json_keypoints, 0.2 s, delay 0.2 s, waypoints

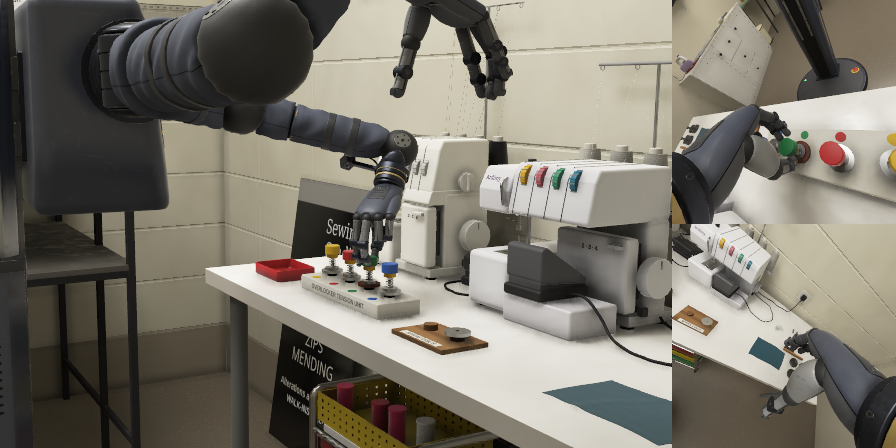R 380 -362 1138, 0 0 -100, 100 0 0, 96, tips 15 -12 123, 21 106 124, 4 106 125, -13 107 122, -28 104 102. L 564 179 830, 0 -1 -100, 78 63 -1, 33, tips 15 -23 124, 23 -71 125, 6 -70 125, -10 -40 66, -22 -39 59. Base. Camera -169 -1252 1134, 42 90 -15, 91 -42 1
{"right": {"points": [380.6, -362.3, 1258.0, 322.5, -362.4, 1138.0, 438.5, -362.5, 1137.9], "thumb": [14.9, -12.0, 123.1], "index": [21.1, 105.7, 124.2], "middle": [3.9, 106.3, 125.3], "ring": [-12.5, 106.7, 121.6], "little": [-28.2, 104.4, 102.2]}, "left": {"points": [564.2, 180.3, 950.4, 584.9, 195.0, 830.2, 543.9, 162.1, 830.7], "thumb": [14.6, -23.0, 124.2], "index": [23.4, -70.7, 125.0], "middle": [6.0, -70.4, 125.2], "ring": [-9.8, -40.3, 66.2], "little": [-21.6, -38.6, 59.5]}, "base": [0.0, 0.0, 0.000]}

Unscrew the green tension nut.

{"right": {"points": [380.7, -362.1, 1257.9, 322.6, -362.1, 1138.0, 438.6, -362.2, 1137.9]}, "left": {"points": [565.1, 179.0, 951.1, 590.8, 178.5, 831.1, 539.3, 179.4, 831.1], "thumb": [14.0, -23.2, 124.3], "middle": [6.0, -70.5, 125.1], "ring": [-9.8, -39.9, 66.0], "little": [-21.4, -38.4, 59.5]}, "base": [0.2, 0.0, 0.000]}
